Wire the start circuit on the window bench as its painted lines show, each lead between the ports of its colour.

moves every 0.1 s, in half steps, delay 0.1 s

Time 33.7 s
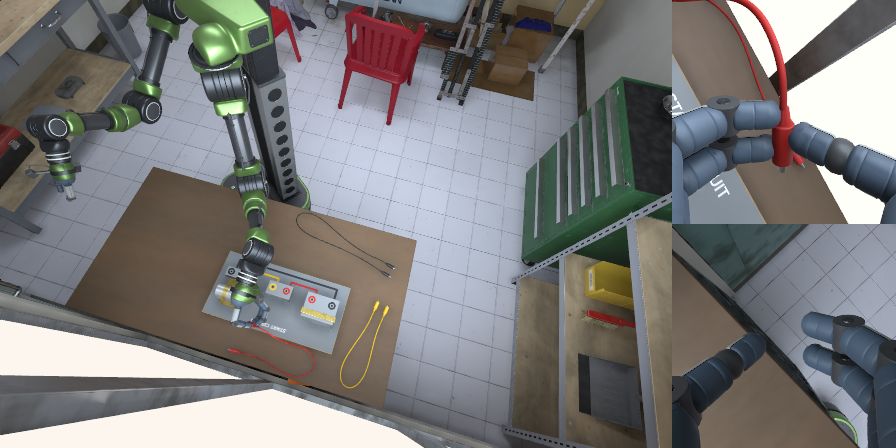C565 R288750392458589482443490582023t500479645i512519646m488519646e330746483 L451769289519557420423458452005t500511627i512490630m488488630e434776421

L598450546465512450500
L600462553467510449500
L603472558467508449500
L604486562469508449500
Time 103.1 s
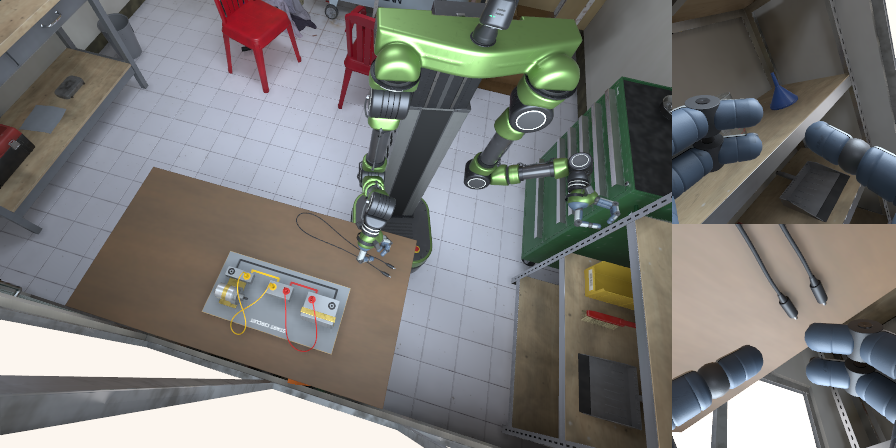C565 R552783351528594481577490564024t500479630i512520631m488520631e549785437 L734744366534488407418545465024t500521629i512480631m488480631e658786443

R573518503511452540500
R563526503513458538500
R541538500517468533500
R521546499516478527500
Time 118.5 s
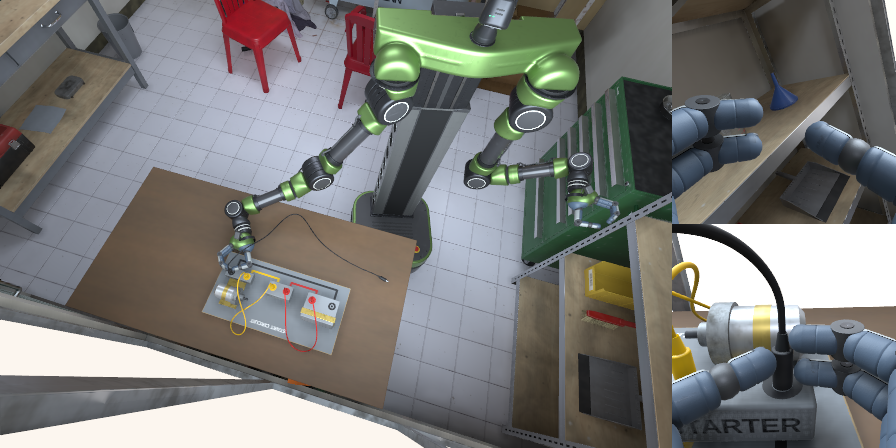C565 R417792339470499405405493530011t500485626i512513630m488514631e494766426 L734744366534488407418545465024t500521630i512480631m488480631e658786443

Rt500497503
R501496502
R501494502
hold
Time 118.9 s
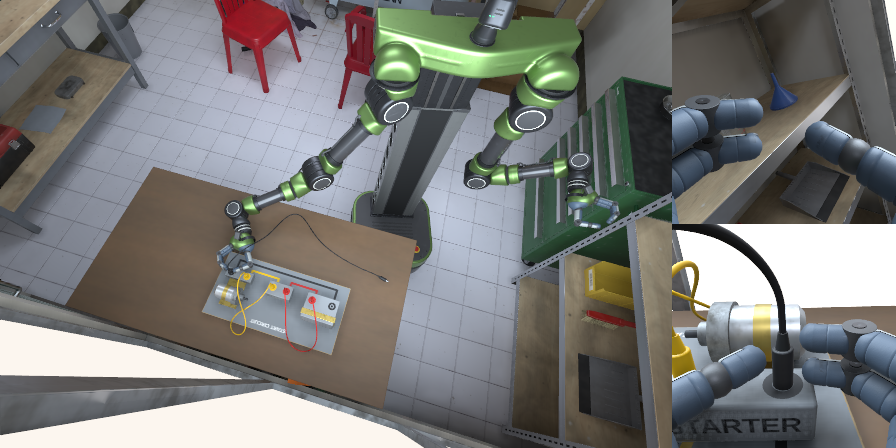C565 R417792339470499405405493530019t500481629i512517630m488518631e494766426 L734744366534488407418545465024t500521629i512480631m488480631e658786443

hold
hold
R504498499496500501500
R505500497493498502500t500504500i500496500m500496500
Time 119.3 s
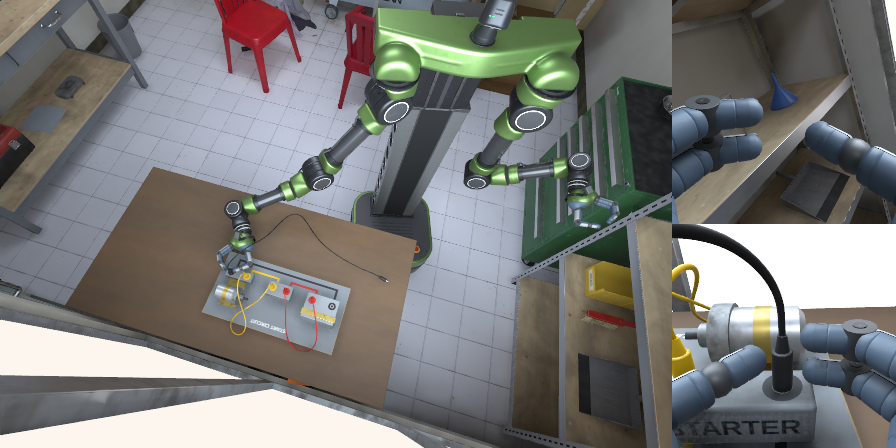C565 R417792339470499405405493530019t500481629i512518630m488518631e494766426 L734744366534488407418545465024t500521629i512480631m488480631e658786443

Rt500505500m500495500
Rt500505500i500495500m500495500
Rt500505500i500495500m500495500
Rt500505500i500495500m500499500
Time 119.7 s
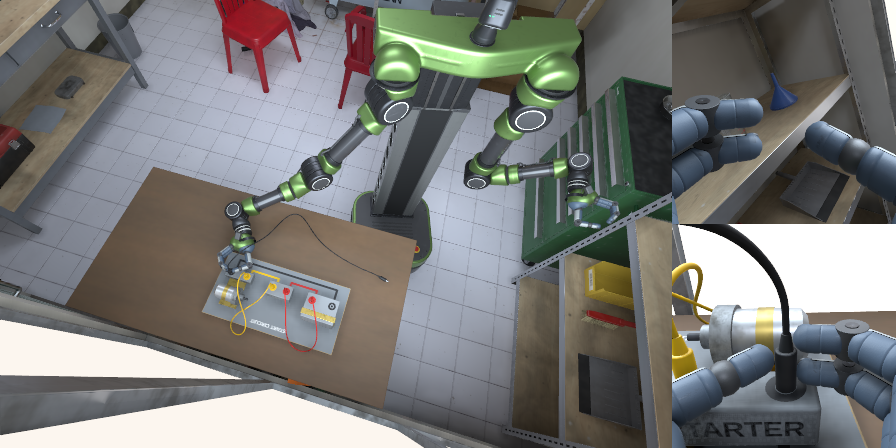C565 R417792338471496404405493529009t500487630i512512630m488513631e493765426 L734743366534488407418545465024t500521629i512480631m488480631e658786443

Rt500500499i500495501
Rt500503498i500498499m500496498
Rt500509494i500495496m500492496
Rt500514491i500492494m500489494
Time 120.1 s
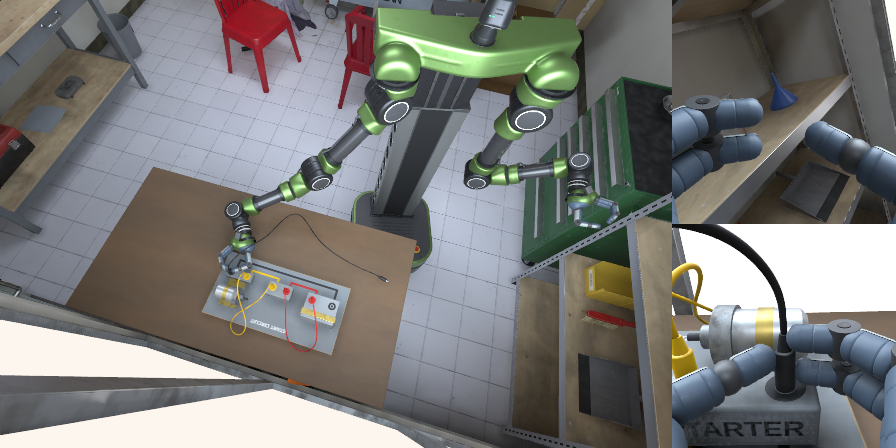C565 R417792338471496404405493529006t500488629i512510630m488512631e493765426 L734744366534488407418545465024t500521629i512480631m488480631e658786443

Rt500514491i500491495m500489494
Ri500491495
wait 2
R501494502
R501492502
R501488502
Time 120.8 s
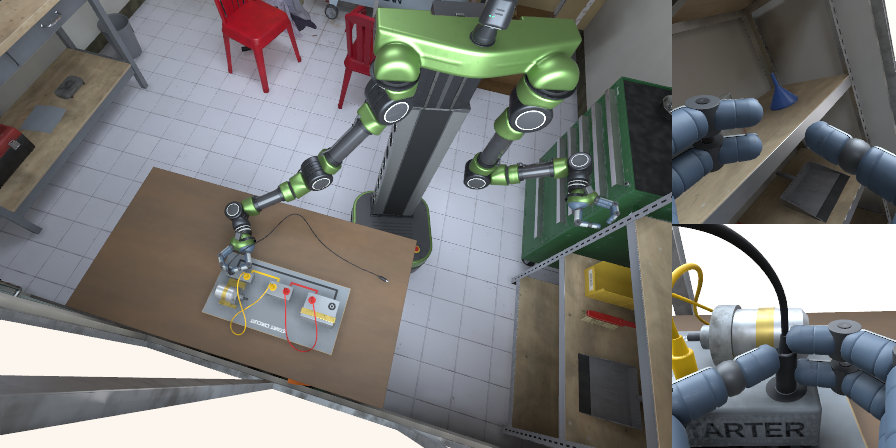C565 R417792338471497404405493529004t500489628i512510630m488512630e494765426 L734744366534488407418545465024t500521629i512480631m488480631e658786443

R501486502
R501482502
R501480502
R501480502
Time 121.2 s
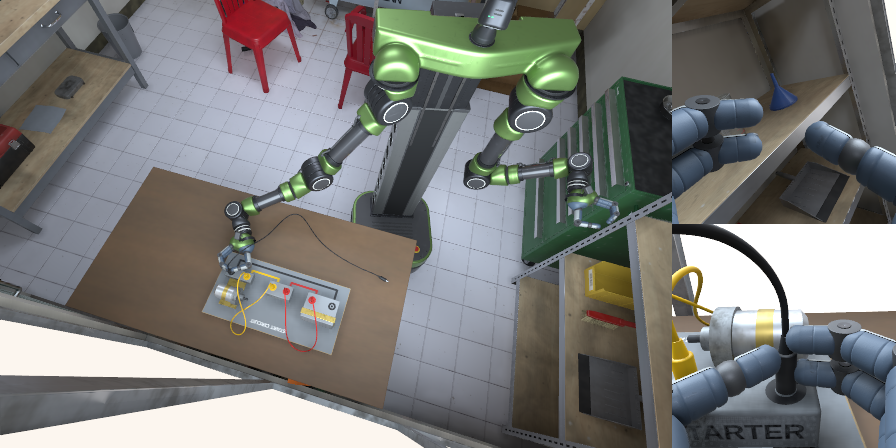C565 R417791338471497404405493529003t500490628i512510630m488512630e494766426 L733743366534488407418545465024t500521629i512480631m488480631e658786443

R502480500
R504484501
R504484501
hold
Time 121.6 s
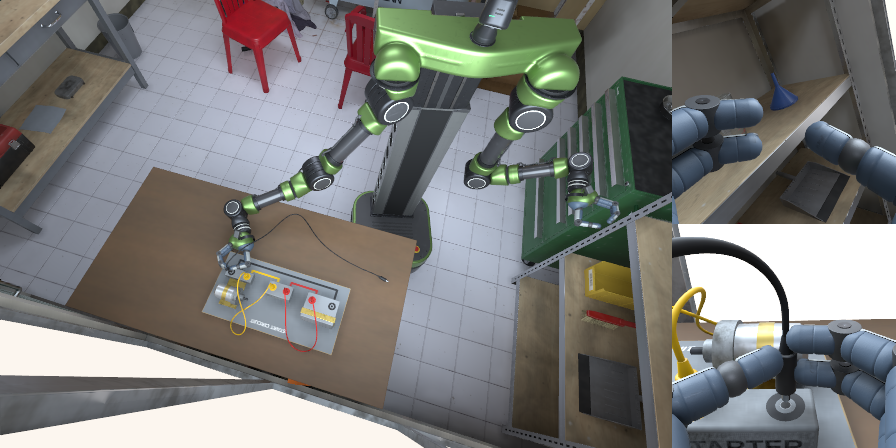C565 R417787338471496404405492529003t500491627i512510630m488512631e495766426 L734744366534488407418545465024t500521629i512480631m488480631e658786443

R501492502
hold
hold
hold
R503498503502500500500
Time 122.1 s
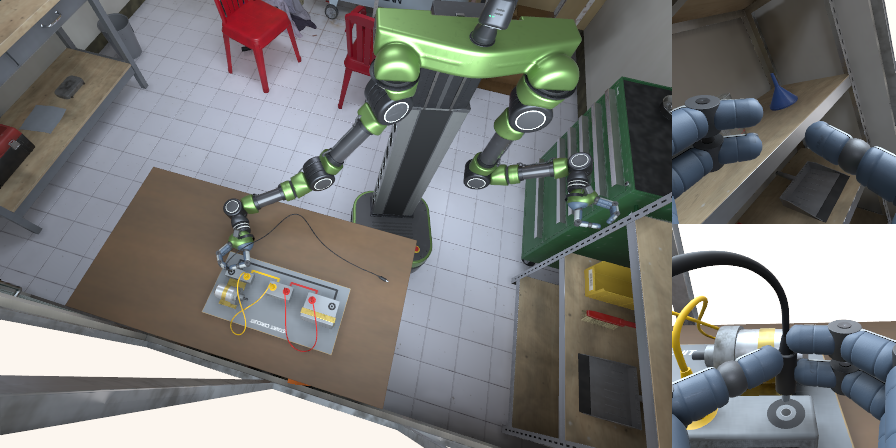C565 R417786338471496404405493529003t500491627i512510630m488512631e495767427 L734744366534488407418545465024t500521629i512480631m488480631e658786443

R503500503504502501500
R503504503
R502510500
R502512500
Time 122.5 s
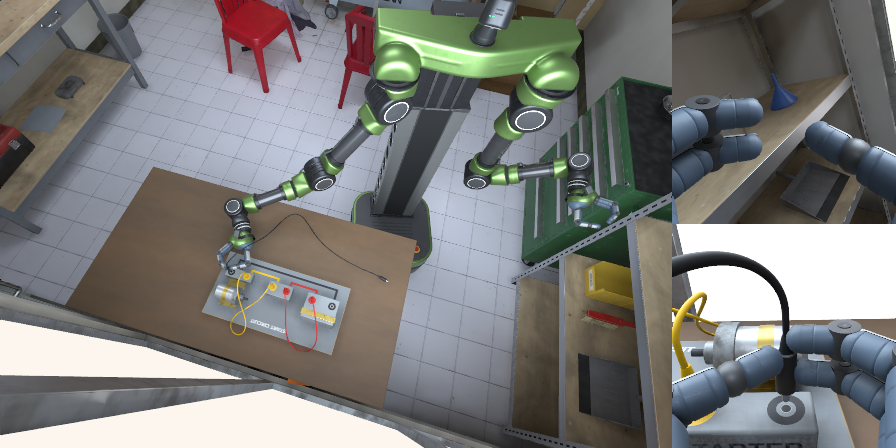C565 R418787338470498405405492530003t500491627i512510630m488512631e496767427 L734744366534488407418545465024t500521629i512480631m488480631e658786443

R502512500
hold
hold
R501498502
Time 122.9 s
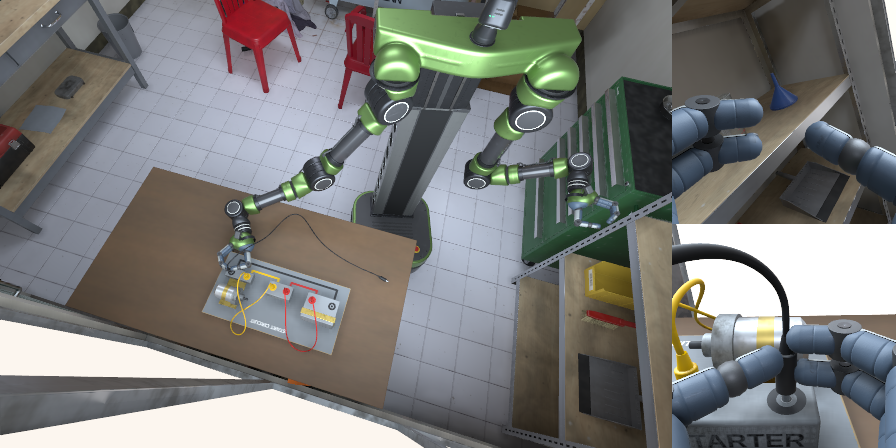C565 R418789338470498405405492530003t500491627i512510630m488512631e496767426 L734744366534488407418545465024t500521629i512480631m488480631e658786443

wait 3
R501500502
R501504502
R501508502
R501512502
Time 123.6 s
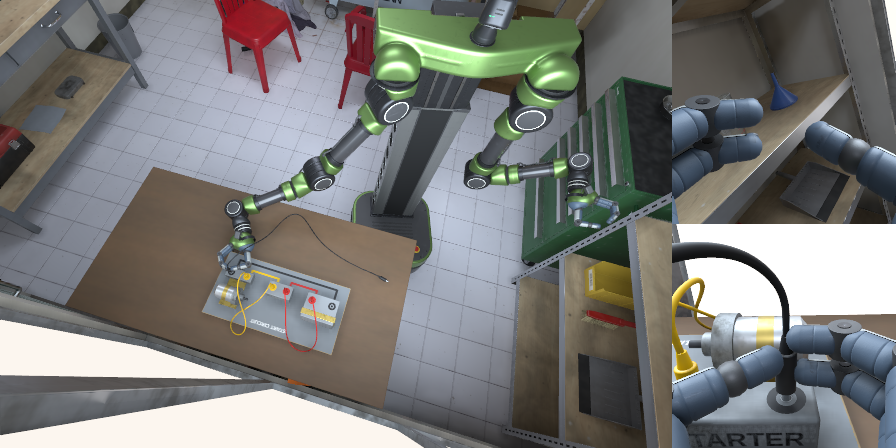C565 R418790338470498405405492530003t500491627i512510630m488512631e495766426 L734744366534488407418545465024t500521629i512480631m488480631e658786443

R503516503
R501518502
R501520502
R501522502
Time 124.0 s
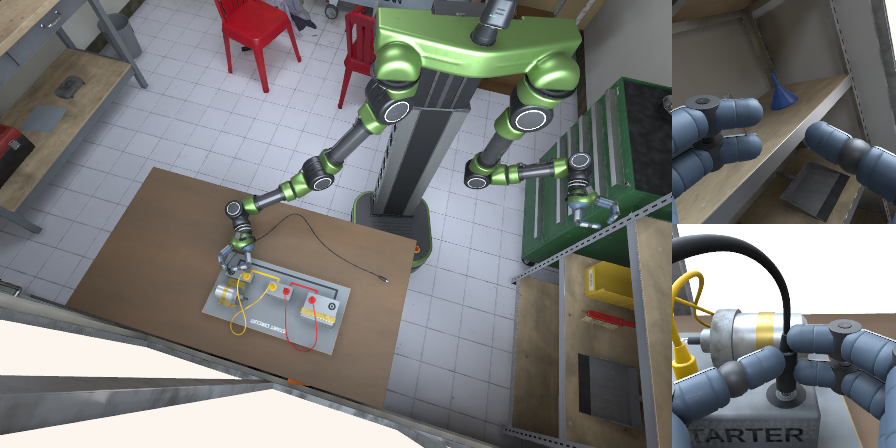C565 R418791338470497405405491530002t500492627i512511631m488512631e494766426 L734744366534488407418544465024t500521629i512480631m488480631e658786443

R503524503
R501524502
hold
hold
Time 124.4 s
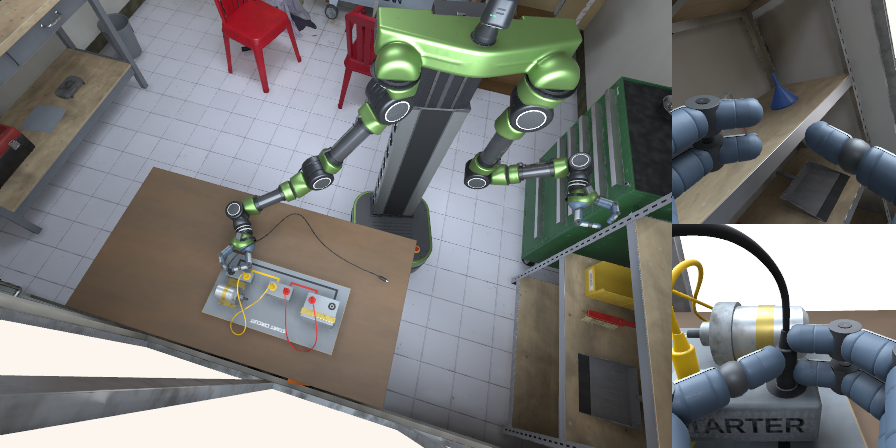C565 R418792338470497405405491530002t500492627i512511631m488512631e494765426 L734744367534488407418544465024t500521629i512480631m488480631e658786443

hold
hold
R502506500
R502500500
R500496500
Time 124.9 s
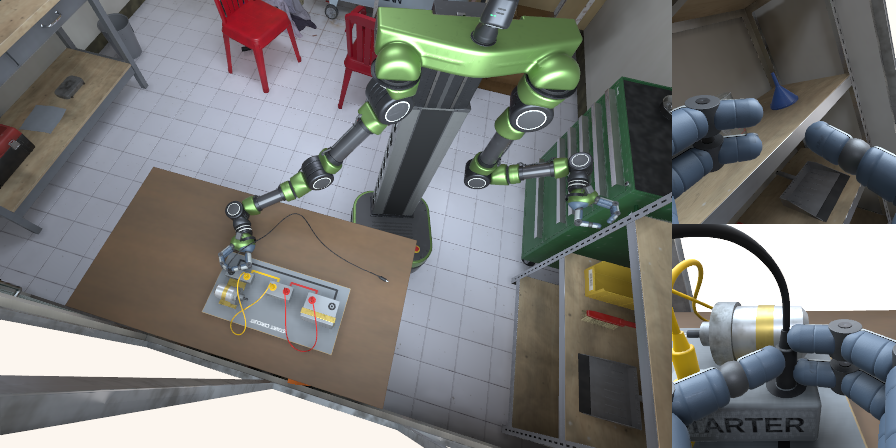C565 R418792338470498405405491530002t500492627i512511631m488512631e494766426 L734744367534488407418544465024t500521629i512480631m488480631e658786443

hold
hold
R500496500
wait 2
R502500500
R502504500
R502508500
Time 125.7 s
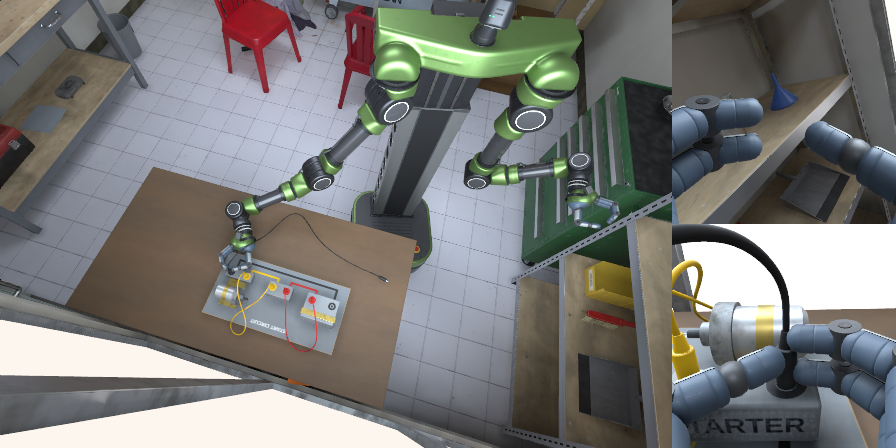C565 R418792338470498405405492530002t500492627i512511631m488512631e495766426 L734743366534488407418545465024t500521629i512480631m488480631e658786443

R502514500
R502518500
R502522500
hold
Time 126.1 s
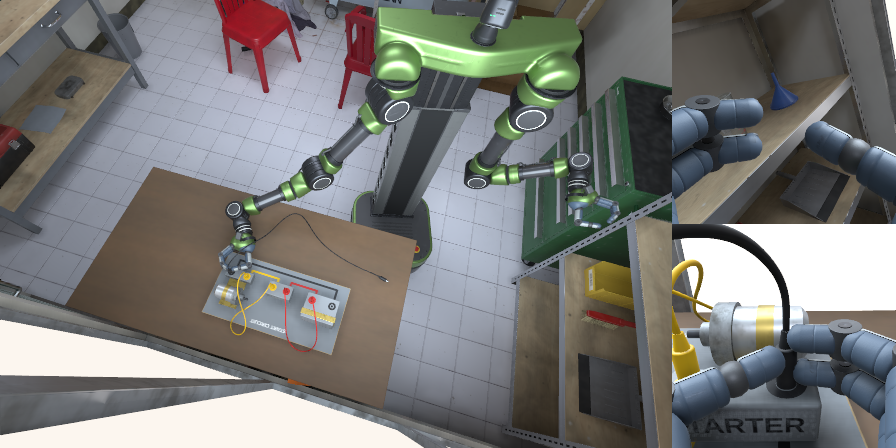C565 R418792338470497405405491530002t500492627i512511631m488512631e494765426 L734744367534488407418544465024t500521629i512480631m488480631e658786443

hold
hold
R502508500
R502500500
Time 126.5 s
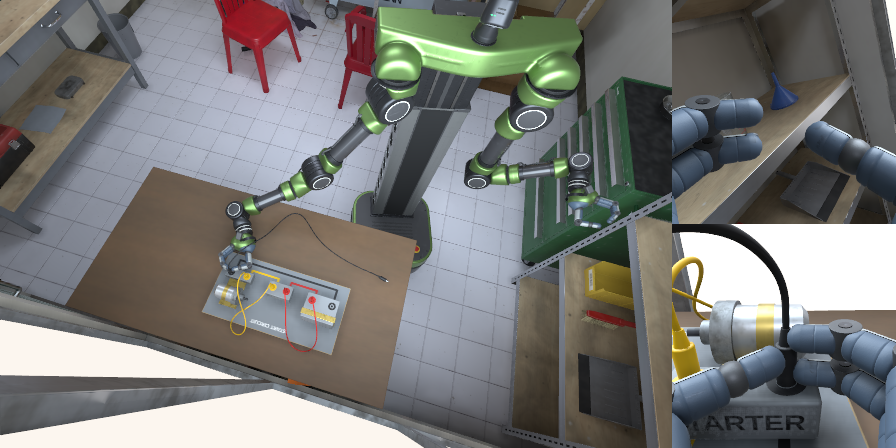C565 R418793339470497405405491530002t500492627i512511631m488512631e494765426 L734744367534488407418544465024t500521629i512480631m488480631e658786443

R502496500
R500494500
hold
hold
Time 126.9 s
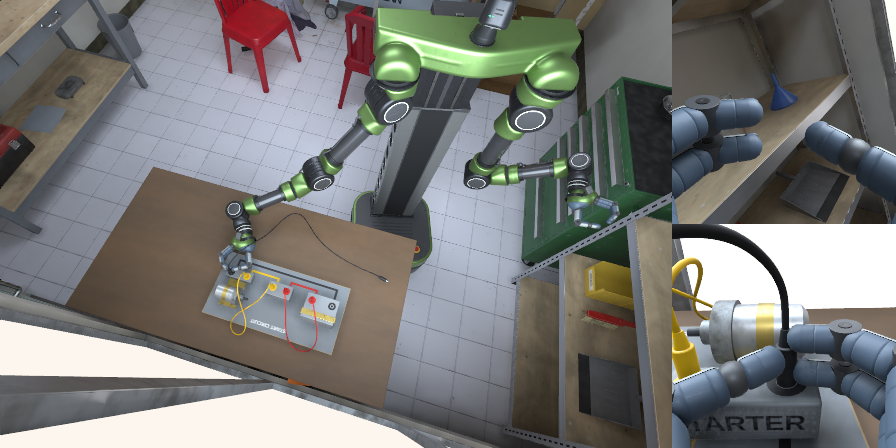C565 R418792339470498405405492530002t500492627i512511631m488512631e495766426 L734743366534488407418545465024t500521629i512480631m488480631e658786443

hold
Rt500507496i500493496m500492496
Rt500502499i500498499m500497499
Rt500499500i500501500m500501500
Rt500498500i500503500m500502500
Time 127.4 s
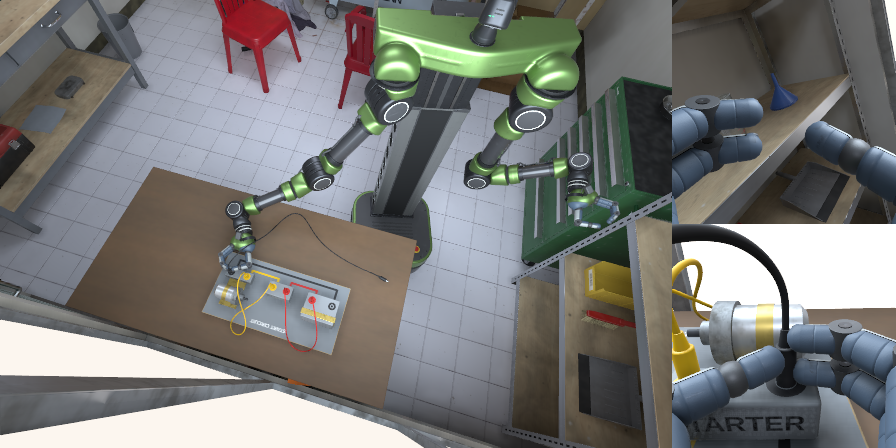C565 R418792339470498405405492530003t500491627i512511631m488512631e495766426 L734743366534488407418545465024t500521629i512480631m488480631e658786443

Rt500496500i500504500m500504500
Rt500495501i500505500m500505500
R502498500t500492502i500505500m500505500
Rt500493502m500502500
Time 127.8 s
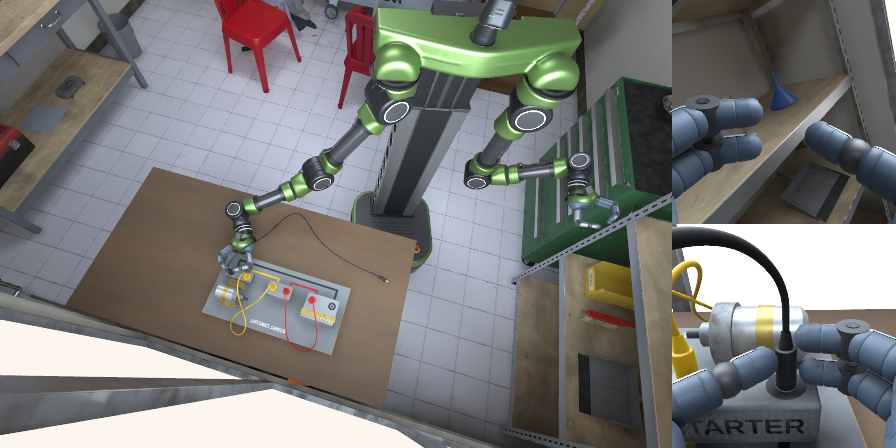C565 R418792338470498405405492530014t500485627i512516631m488517631e495766426 L734744366534488407418545465024t500521629i512480631m488480631e658786443

Rt500496502
hold
R503496505
R505496514
R508494525t500498500i500502500m500502500
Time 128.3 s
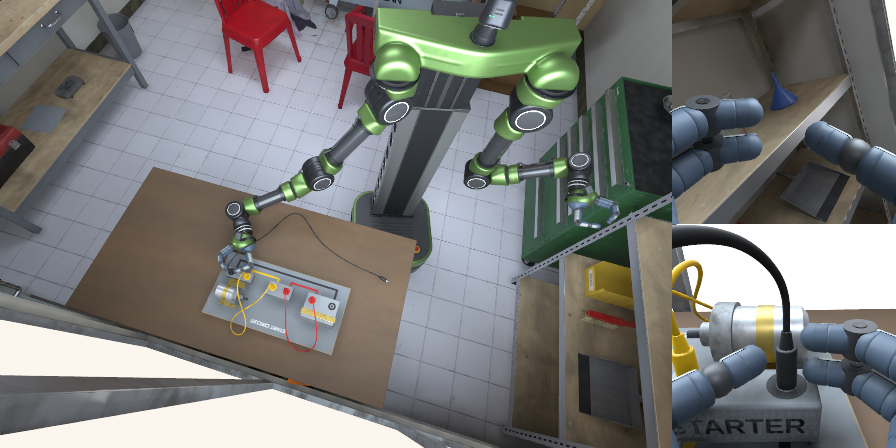C565 R418792339470498405405492530019t500481629i512518631m488518631e495767427 L734743366534488407418545465024t500521629i512480631m488480631e658786443

R508492535504500499500
R504490542509500498500t500498500
R490488549515500496500
R475488554522500493500
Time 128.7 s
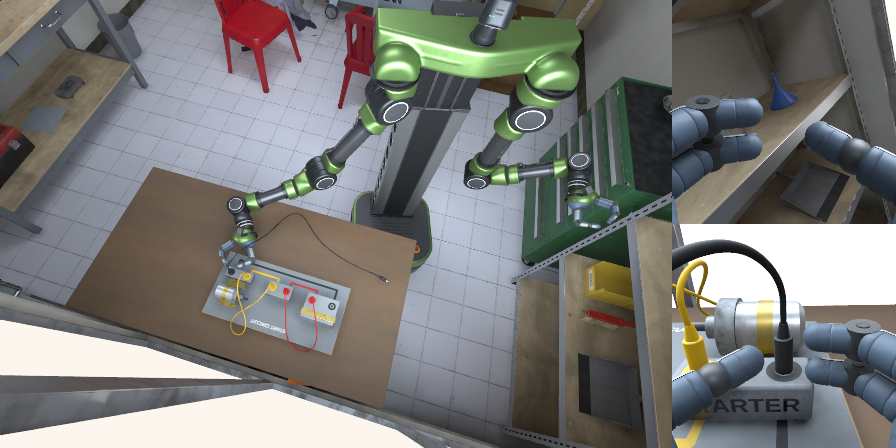C565 R419791345470502405405492530023t500479629i512520631m488520631e498770430 L734743366534488407418545465024t500521629i512480631m488480631e658786443

R459488558529500491500
R451488560533498490500
R451486560533498490500
R453484559533500491500
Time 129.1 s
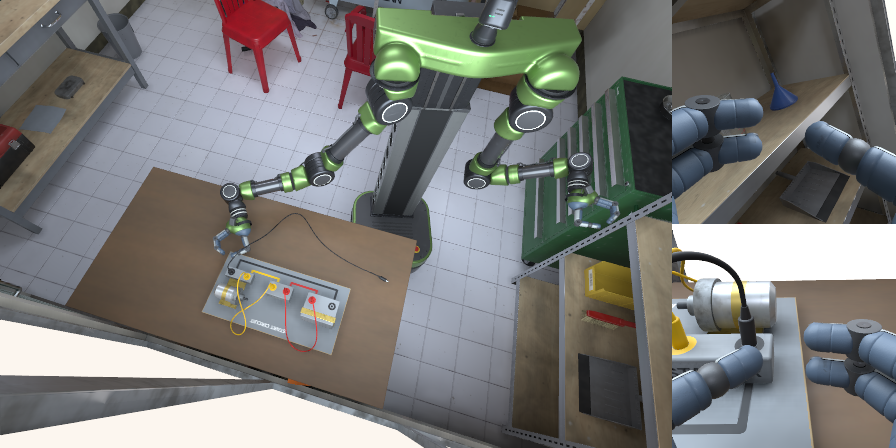C565 R411790355471520406404492528023t500479629i512520631m488520631e492766433 L734744366534488407418545465024t500521629i512480631m488480631e658786443

R465476553529500492500
R475472545524500493500
R489478530
hold
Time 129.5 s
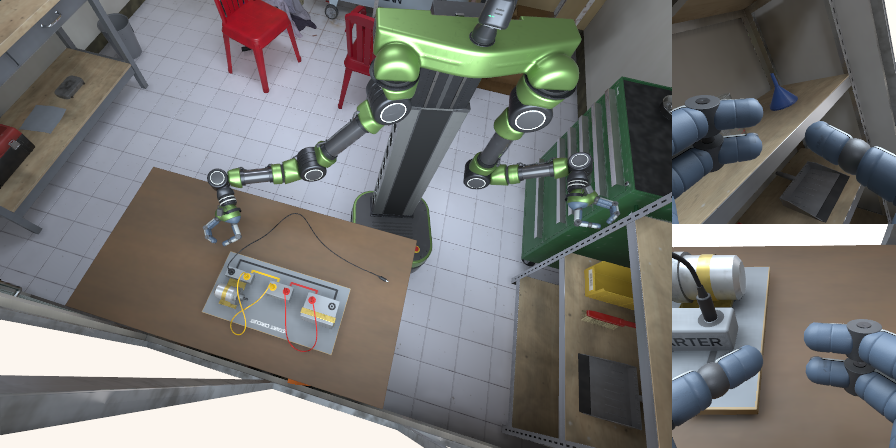C565 R405787364473538411404492526024t500479629i512520631m488520631e487762435 L734743366534488407418545465024t500521629i512480631m488480631e658786443

R501496504
hold
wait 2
R504498499
R514506485491500502500
